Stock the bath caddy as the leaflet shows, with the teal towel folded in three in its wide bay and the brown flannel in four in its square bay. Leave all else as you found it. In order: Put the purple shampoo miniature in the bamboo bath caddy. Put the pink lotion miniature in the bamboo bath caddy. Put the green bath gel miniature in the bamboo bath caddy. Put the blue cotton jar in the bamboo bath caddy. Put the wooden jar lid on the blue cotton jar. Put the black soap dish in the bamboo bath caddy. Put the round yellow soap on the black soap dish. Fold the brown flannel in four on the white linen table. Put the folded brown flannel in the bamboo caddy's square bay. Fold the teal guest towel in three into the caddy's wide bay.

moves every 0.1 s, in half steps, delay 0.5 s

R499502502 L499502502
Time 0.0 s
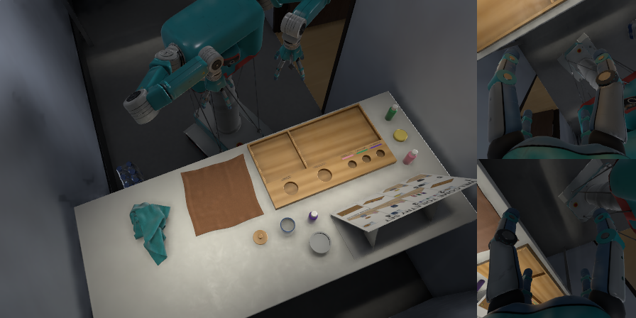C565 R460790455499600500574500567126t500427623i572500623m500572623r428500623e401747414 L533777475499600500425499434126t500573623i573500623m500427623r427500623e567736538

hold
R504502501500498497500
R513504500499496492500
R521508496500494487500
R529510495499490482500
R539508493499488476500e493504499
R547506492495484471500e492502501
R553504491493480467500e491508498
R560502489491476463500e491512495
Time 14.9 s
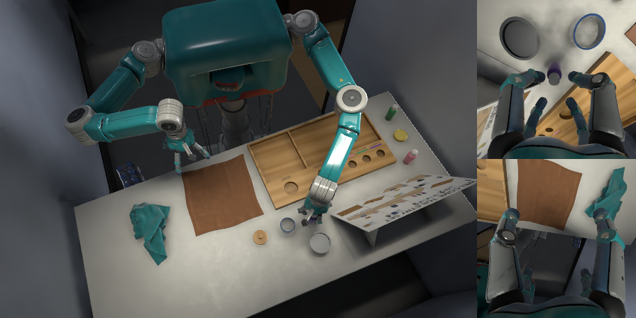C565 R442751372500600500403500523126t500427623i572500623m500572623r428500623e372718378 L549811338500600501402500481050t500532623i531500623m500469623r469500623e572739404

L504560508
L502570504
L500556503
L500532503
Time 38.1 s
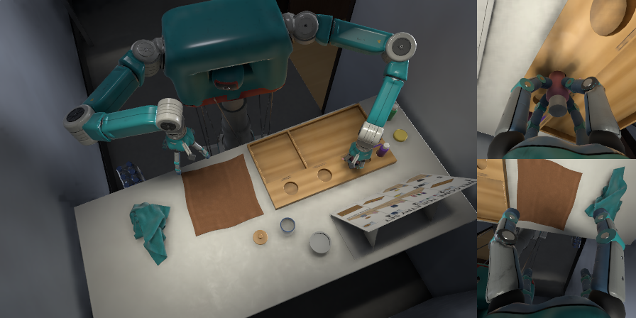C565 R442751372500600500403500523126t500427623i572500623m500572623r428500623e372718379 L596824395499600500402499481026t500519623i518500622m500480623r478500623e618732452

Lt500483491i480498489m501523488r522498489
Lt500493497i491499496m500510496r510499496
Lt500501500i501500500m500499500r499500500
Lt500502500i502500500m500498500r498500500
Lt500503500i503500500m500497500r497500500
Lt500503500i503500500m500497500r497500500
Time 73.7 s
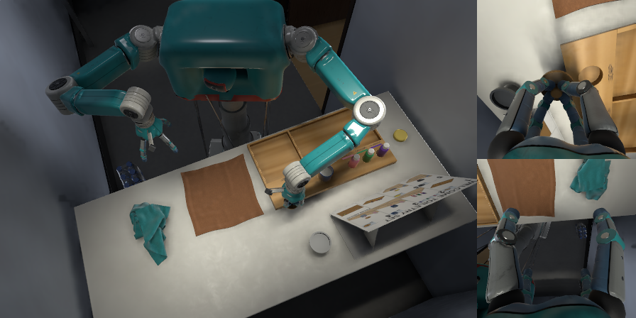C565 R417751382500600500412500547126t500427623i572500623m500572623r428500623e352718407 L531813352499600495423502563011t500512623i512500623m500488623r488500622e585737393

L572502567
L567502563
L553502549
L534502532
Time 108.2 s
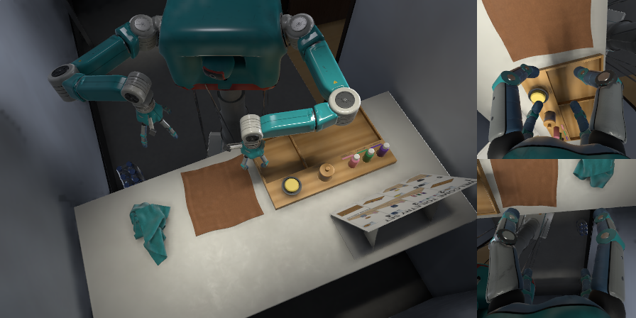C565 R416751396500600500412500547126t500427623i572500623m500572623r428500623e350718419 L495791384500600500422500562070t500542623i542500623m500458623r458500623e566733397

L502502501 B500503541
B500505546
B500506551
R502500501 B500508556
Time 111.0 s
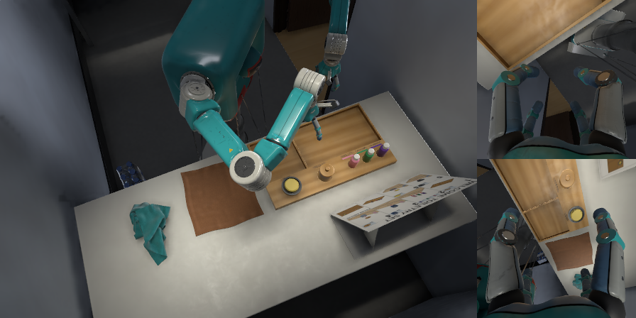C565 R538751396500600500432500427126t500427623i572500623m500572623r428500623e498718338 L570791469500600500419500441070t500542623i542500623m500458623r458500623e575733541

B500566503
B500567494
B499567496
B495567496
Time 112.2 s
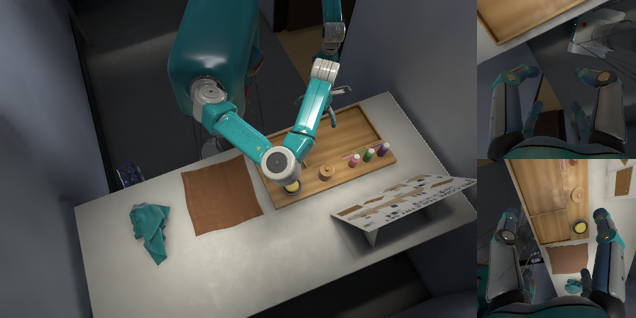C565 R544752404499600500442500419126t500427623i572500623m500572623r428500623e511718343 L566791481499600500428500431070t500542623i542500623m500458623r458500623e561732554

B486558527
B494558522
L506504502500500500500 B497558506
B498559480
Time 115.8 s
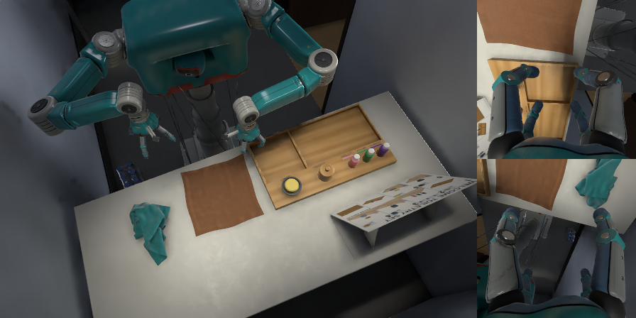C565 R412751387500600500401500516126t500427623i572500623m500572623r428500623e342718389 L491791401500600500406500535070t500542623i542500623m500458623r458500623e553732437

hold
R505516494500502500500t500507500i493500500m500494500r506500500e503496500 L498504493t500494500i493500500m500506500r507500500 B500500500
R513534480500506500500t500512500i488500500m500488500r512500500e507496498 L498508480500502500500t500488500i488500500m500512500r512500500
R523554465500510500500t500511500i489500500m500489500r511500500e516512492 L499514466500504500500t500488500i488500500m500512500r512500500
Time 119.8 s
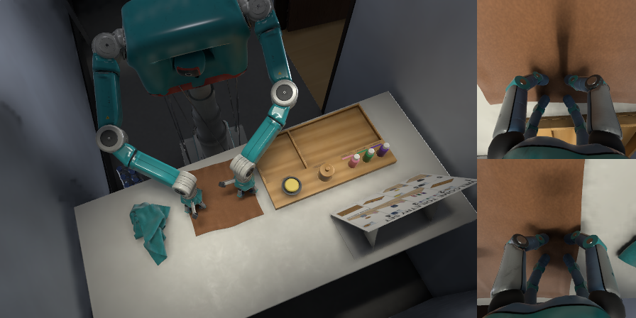C565 R436837358500600500413500548036t500475623i524500623m500524623r476500623e375760390 L486837373500600501412500548036t500525623i525500623m500475623r476500623e524757428

R499510502 L499512502
L499512502
Lr499500500
hold
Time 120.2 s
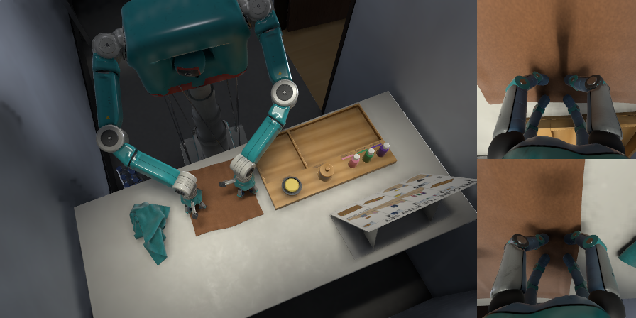C565 R436837358500600500413500548036t500475623i524500623m500524623r476500623e375760390 L486838373500600500412500548036t500525623i525500623m500475623r476500623e523757428

hold
Rt500505500i496500501m500496501r504500501 Lt500496500i496500500m500504500r504500500
R502510501i496500500m500496500
Rt500505500i495500500m500495500r505500500 L499510502i496500500m500504500
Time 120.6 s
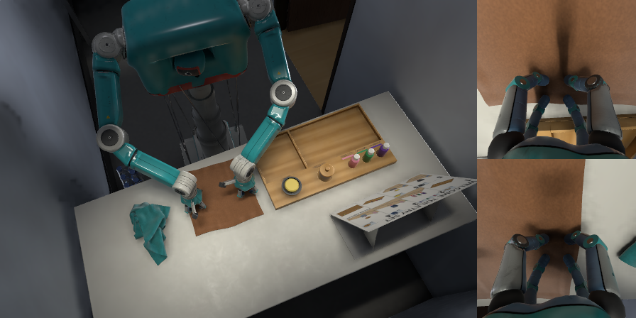C565 R436837358500600500412500548036t500475623i524500623m500524623r476500623e375760390 L486838373500600500412500548035t500524623i524500623m500476623r476500623e523757428

R502512501t500506500i494500500m500495500r506500500 L497510500500500500500t500496500i496500500m500504500r504500500
R500512503t500506500m500495500r505500500 Li496500500m500504500r504500500
R500510503t500506499i495500500m500495500r505500500 L499512502t500496500i496500500m500504500
R500512503t500506499i495500500m500495500r505500500 L499512502t500496500i496500500m500504500r504500500
Rt500506499i495500500m500495500r505500500 L499512502t500496500i496500500m500504500
R499512502t500506500i495500500m500495500r505500500 L499510502t500496500i495500500m500504500r504500500
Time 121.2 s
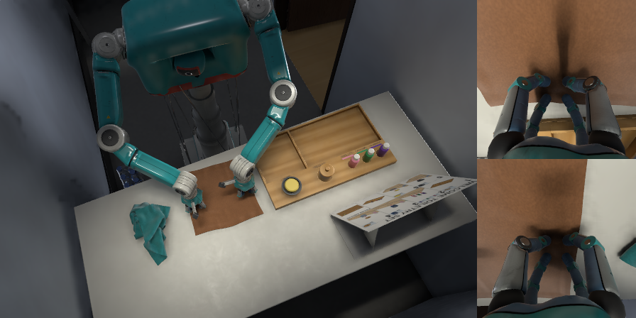C565 R436837358500600500412501548027t500480624i521500623m500521623r479500623e375760390 L485838373500600500412500548028t500521623i521500623m500479623r479500623e523758428

R500512503t500506500i494500500m500494500r506500500 L499512502t500496500m500505500
R502512501t500506499i494500499m500494499r506500499 L497512500t500495500i495500500m500505500r504500501
Rt500501499i493500499m500498499r507500499 Lt500495500i495500500m500506500r504500501
R500512503i493500499r502500499 L498512503t500495500i495500500m500506499r504500500
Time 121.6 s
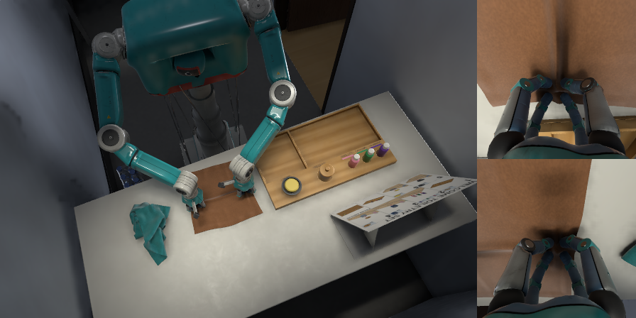C565 R437837358501600500412501548017t500486623i515500623m500516623r484500623e376760390 L485838372500600500412500548021t500517623i518500623m500483623r483500623e522758428

Rt500507496i492500496m500492496r507500496 L498512503t500498500i494500500m500507499r506500500
Rt500514493i484500490m500482491r516500491 Lt500500499i494500500m500502499r506500500
R500512503t500520489i477500484m500475485r523500485 Li498500499r506500500
Rt500520488i476500483m500474484r524500484 Lt500493497i492500496m500509496r507500496
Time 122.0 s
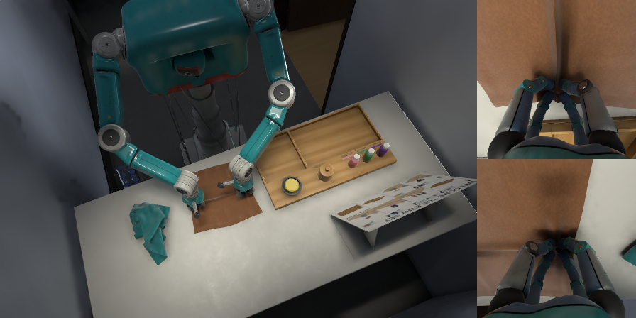C565 R437837358501600500412501548012t500489625i512500624m500514624r488500624e376760390 L484838372500600500412500548014t500513623i514500623m500485624r486500623e522758428

Rm500475484 Lt500486494i483500490m500519490r515500490
L500512503t500481489i475500483m500527483r523500483
Lt500481488i475500482m500527482r524500483
L500512503t500481489
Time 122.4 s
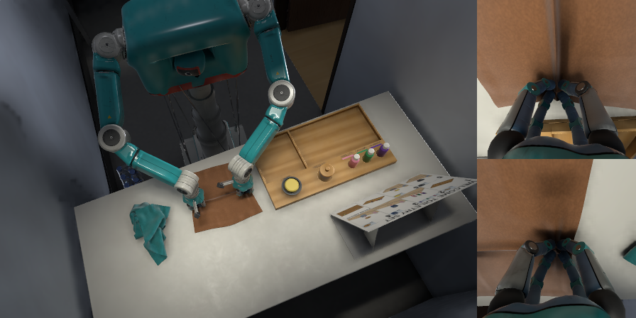C565 R438837358500600499413501548009t500489624i509500623m500512623r490500623e377760390 L484838372500600500412500548014t500513624i511500625m500486624r490500625e521757427

Li476500483
Lm500525483
R499504502 L500504503
R499484502 L500482503
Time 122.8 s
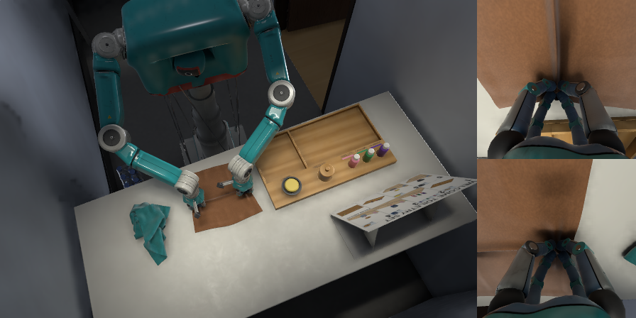C565 R438837358500600499413501548009t500490624i509500623m500512623r490500623e377760390 L484838372500600500412500548009t500511623i510500623m500489623r491500623e521757427

R499462494 L504460498
R505444481496498499500 L508442483496498499500
R512438466493496499500 L514436470492498497500
R517440452491496498500 L517438460492496497500
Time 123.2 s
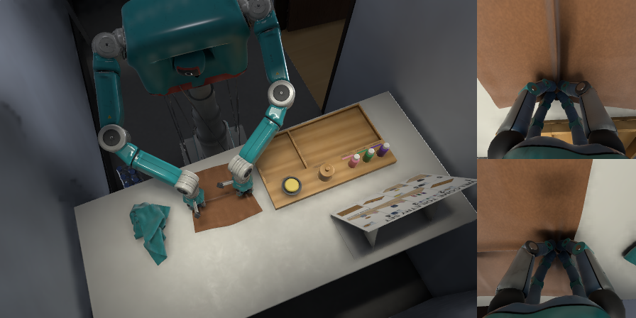C565 R438837358500600500413501548009t500490624i509500623m500512623r490500623e377760390 L484838372500600500412500548009t500511623i510500623m500489623r491500623e521757427

R520444442491496498500 L519442451491494498500
R520446442491494498500 L520444449490494497500
R520444442490494497500 L519442451490496497500
R520444442490496497500 L519442451490496497500
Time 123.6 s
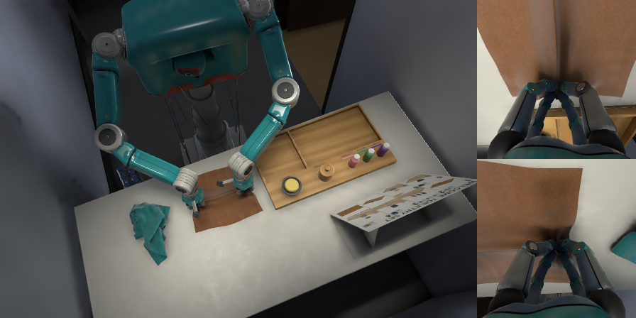C565 R439826354501600497412502547008t500490624i509500623m500511623r490500623e376754388 L485826368501600497412502547008t500511623i510500623m500490623r491500623e525751426

R519446444490496497500 L517446452490496497500
R519452451492496497500 L515454456491496495500
R512470466494496498500 L509470469492496497500
R504502485496498499500 L504500488
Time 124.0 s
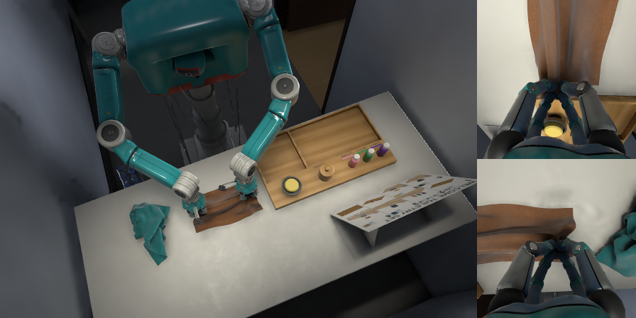C565 R444814341503600491410507543008t500490624i509500623m500511623r490500623e383747386 L490813357503600491410507543008t500511623i510500623m500490623r491500623e523743423

R498530506 L498530509
R490546525 L492548527
R483546540 L486548540
R478536557 L480538558
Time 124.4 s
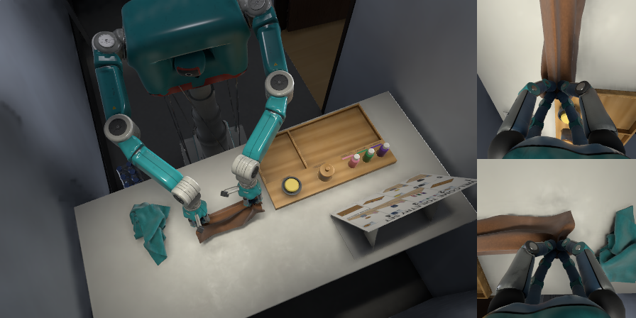C565 R448804330506599485409511540008t500490624i509500623m500511623r491500622e392741387 L493804347506599485409511540008t500511623i510500623m500490623r491500623e517738421

R474524569 L477526571
R473520573 L476522575501500498500
R472522570 L474524571503500500500
R472528567504500501500 L475532570506500502500
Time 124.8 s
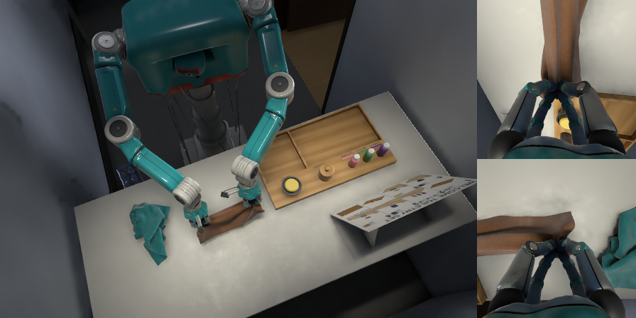C565 R447810333506599485409511540008t500490624i509500623m500511623r491500622e390744387 L492811350506599484409512540008t500511623i510500623m500490623r491500623e519741422

R473536566508500503500 L478536567509500502500
R476540563512500504500 L479540562512500504500
R476544560513500506500 L478544559513500506500
R477546558513500506500 L478546559515498504500
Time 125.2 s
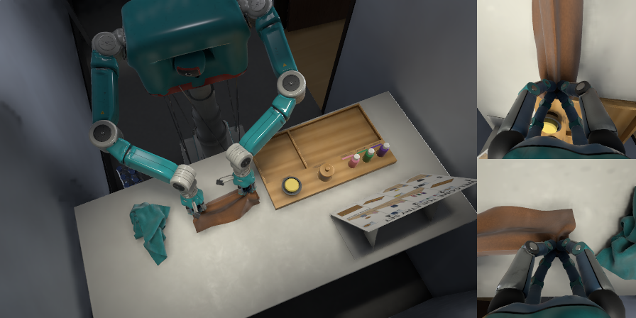C565 R441816347506599484409512540008t500490624i509500623m500511623r491500622e375747385 L486816365506598484409512540008t500511623i510500623m500490623r491500623e529743425

R476544560513500506500 L477546561515500504500e500536513
R474542561512500504500 L477542564512500504500
R474538559508500503500 L478538559
R479530549 L483530550502500501500
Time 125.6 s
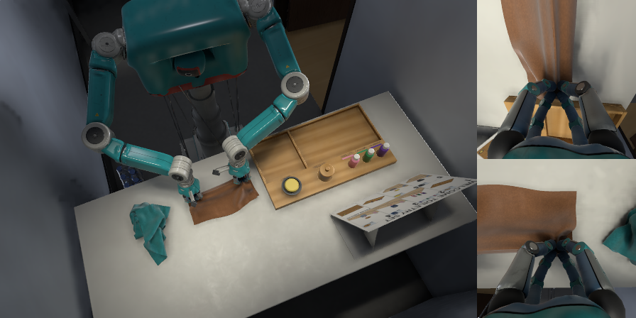C565 R435825363503600492409506541008t500490624i509500623m500511623r491500623e366753387 L481825380503600492409506541008t500511623i510500623m500490623r491500623e533749428

R484522536 L487522538
R491512518 L495512519
R496506505
hold
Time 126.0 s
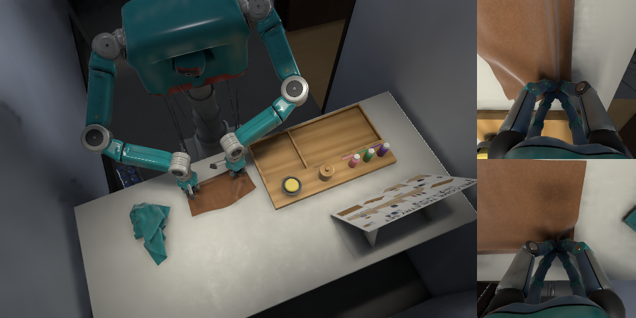C565 R431833375501600499409501541008t500490624i509500623m500511623r491500623e363757389 L476833392500600499409500541008t500511623i510500623m500490623r491500623e533755430

hold
R499502502500500500500 L499502502500500500500
hold
hold
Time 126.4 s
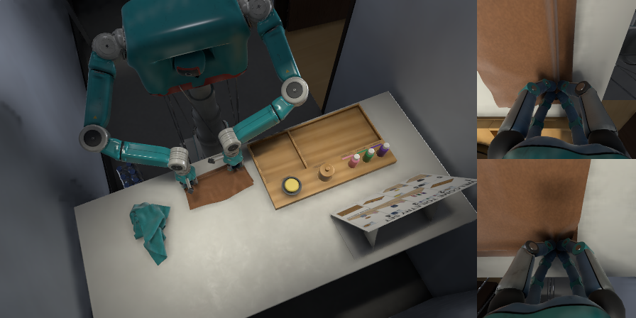C565 R428836381500600500409500541008t500490624i509500623m500511623r491500622e360759390 L473836399500600499409500541008t500511623i510500623m500490623r491500623e533758431

hold
Ri477500484m500476485r522500485 Lt500482489i477500484m500523484r522500484
Rt500510493i487500490m500485491r513500491 Lt500490493i486500490m500514490r513500490
Rt500496498i503500498m500501498r497500498 Lt500503498i502500498m500498498r497500498
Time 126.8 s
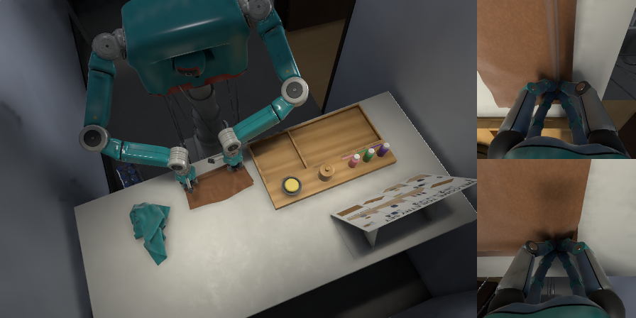C565 R428835381501600500409501541008t500490624i509500623m500511623r491500622e360759390 L473836399499600499409500541007t500511623i510500623m500490623r491500623e533758431

Rt500487499i514500500m500511500r487500500 Lt500512500i513500500m500487500r487500500
R500502500t500486501i515500501m500513501r485500502 Lt500513501i514500501m500486501r485500501
Rt500490501m500513501r486500502 Lt500510501i513500501m500487501
Rt500497500i506500500m500511501 Lt500503500i506500501m500494501r494500501
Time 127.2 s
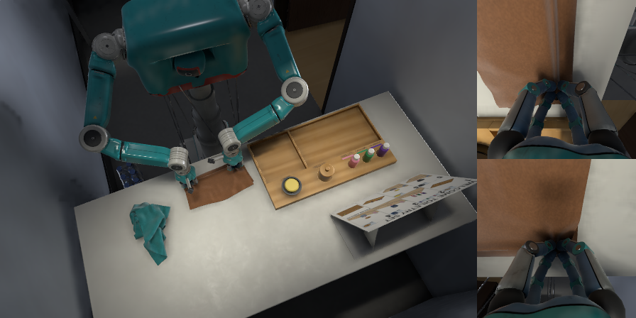C565 R428835381500600500409500541009t500490623i509500623m500512623r490500623e360759390 L473836399499600499409500541008t500511623i510500623m500490623r491500623e533758431

Ri502500500r494500501
Rm500500501r498500500
Rt500503499i496500499m500495499r505500498
Rt500508498i489500496m500487496r513500496
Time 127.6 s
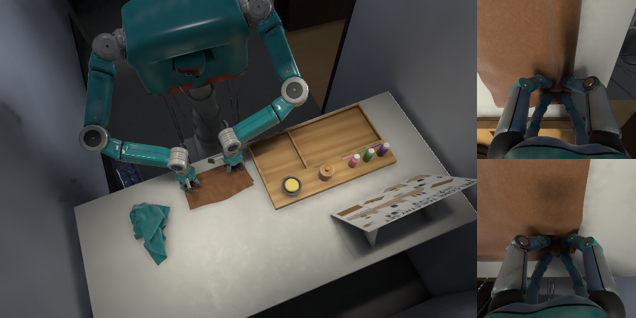C565 R428835381500600500409500541032t500476623i522500623m500522623r478500623e360759390 L473836399500600500409500541032t500524623i522500623m500478622r478500623e533758431

Rt500512495i482500492m500481492r519500492
Rt500510496
Rt500503499i495500499m500495499r505500499 Lm500500501
Rt500498502i500500502m500500502r498500503
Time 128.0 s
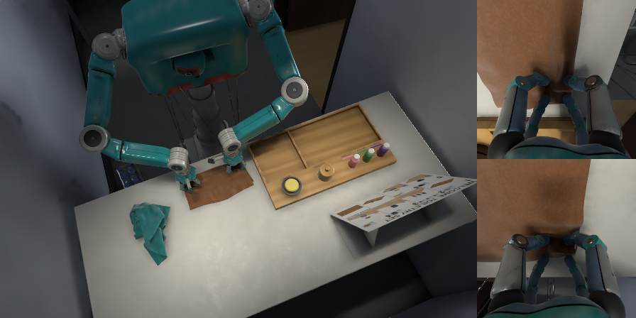C565 R428836381500600500409500541037t500476623i524500623m500527623r474500623e360759390 L473836399500600500409500541034t500524623i524500623m500476623r476500623e533758431

R499496502i500500501m500501501 L502496501t500503500i503500500m500497500r497500500
R499482502t500495502i504500502m500504502r494500503 L502482501501500498500i504500500m500496500
R501466496t500491502i510500502m500509502r489500503 L500464503i503500500
R507450485502500501500t500489503i513500503m500511503r487500503 L498448503498500499500i501500500m500499500
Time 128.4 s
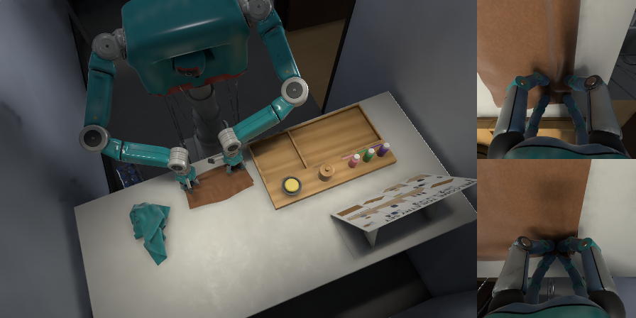C565 R428836381500600500409500541013t500487619i511500618m500513618r489500617e360759390 L473836399500600499409500541034t500524623i524500623m500476623r476500623e533758431

R515444468506500502500t500492502i510500502 L495444503494500498500
R526456444509500505500 L493456505492500497500
R537470427512500504500t500499500 L491472505489500494500
R542480421512500504500 L488482506488500496500
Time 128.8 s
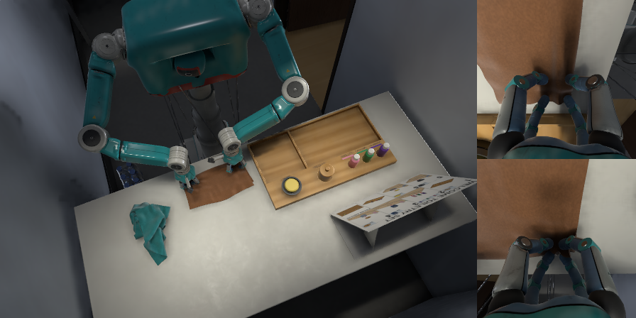C565 R428833381500600500409500541020t500483621i515500621m500517621r485500621e359758390 L474833399500600500409500541039t500526623i526500623m500474623r474500623e534757431

R549486432510500503500 L476486501488500496500
R561490462508500503500 L455490492491500495500
R572494493503500502500 L437496480
R577498523 L426500464498500499500
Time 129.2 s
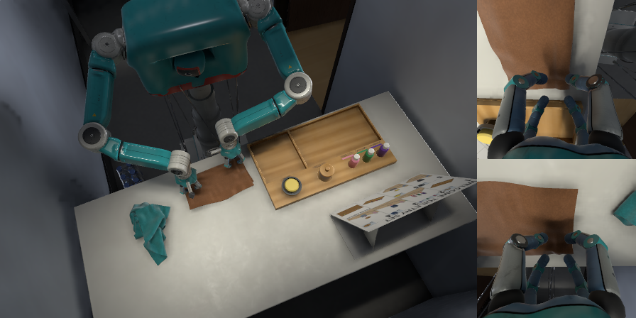C565 R433822371498600505409496541039t500473624i526500623m500526623r474500623e364752387 L473822399502600495409504541040t500527623i527500623m500473623r473500623e536750430

R570502538 L429500461
R551502535 L446500468
R530502524 L469500478
R513502513500500500500 L487500490
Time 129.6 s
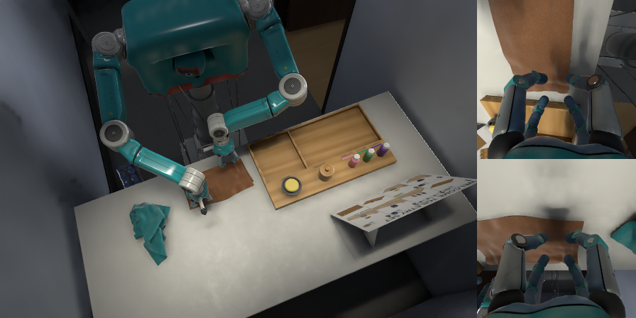C565 R445819360495599513409490540039t500474623i526500623m500526623r474500623e383750387 L465819398505599488409510540040t500527623i527500623m500473623r473500623e531748427

hold
L499502502
hold
R500506500t500499500i502500500m500501500r499500500 L498508503t500501500i501500500m500499500r499500500
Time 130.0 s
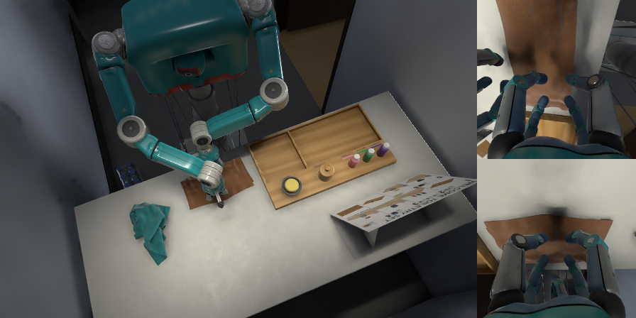C565 R458819367495599513409490540039t500474623i526500623m500526623r474500623e397750391 L452819390506599488409510540040t500527623i527500623m500473623r473500623e515749423

R500518497 L493520502
R497534495i501500500m500501500r499500500 L486534502
R496552492 L482550501
R496560492 L480560499
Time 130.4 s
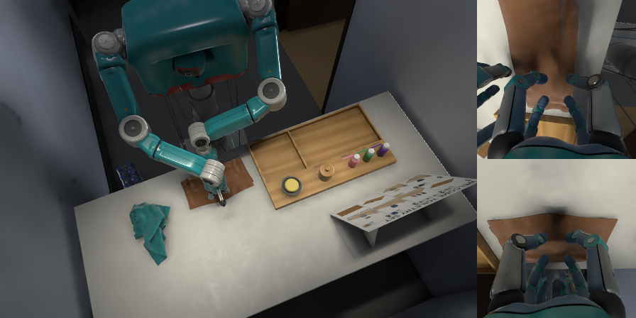C565 R459819367495599513409490540039t500474623i526500623m500526623r474500623e398750391 L451819389505599488409510540040t500527623i527500623m500473623r473500623e513749423

R498554496 L487554500497500500500
R498542499 L494542501
R499528502 L499530502
R499518502 L500518503
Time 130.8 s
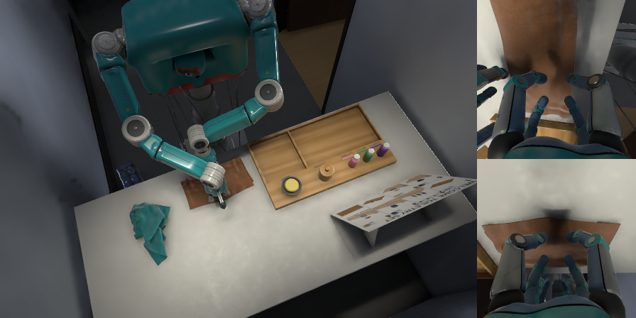C565 R459824366495599513409490540041t500473623i528500623m500527623r473500623e400752392 L449824389505599488409510540042t500528623i528500623m500472623r473500623e511751424

L499508502
hold
Rt500499500
hold
